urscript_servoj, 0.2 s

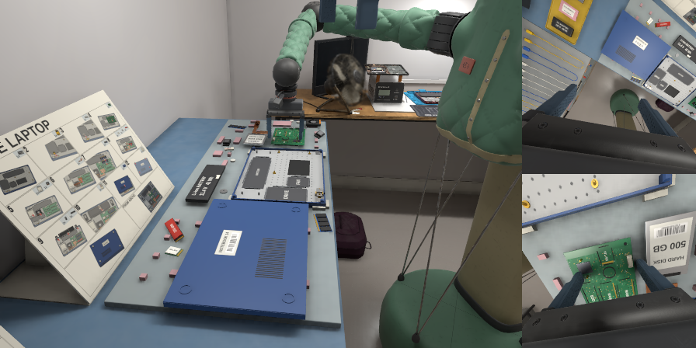R joints 100 55 -113 123 86 -74 -5, 639 -238 38, 0 0 -100, 95 -30 0, 95. L joints 120 61 -96 94 -74 109 -145, 740 461 445, 0 0 -100, 0 -100 0, 110. Torso joints 652. Base. Camera 921 911 467, -15 -89 -44, -98 18 -1
servoj([1.7451, 0.9598, -1.9693, 2.1393, 1.5064, -1.2980, -0.0926]) # right
rq_move(36) # right
servoj([2.0993, 1.0704, -1.6753, 1.6459, -1.2883, 1.9037, -2.5306]) # left
rq_move(0) # left
set_torso([0.652])
set_base([0.000, 0.000, 0.0000])

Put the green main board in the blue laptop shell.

servoj([1.7424, 0.9601, -1.9698, 2.1393, 1.5027, -1.2954, -0.0921]) # right
servoj([2.0997, 1.0711, -1.6751, 1.6468, -1.2882, 1.9038, -2.5303]) # left
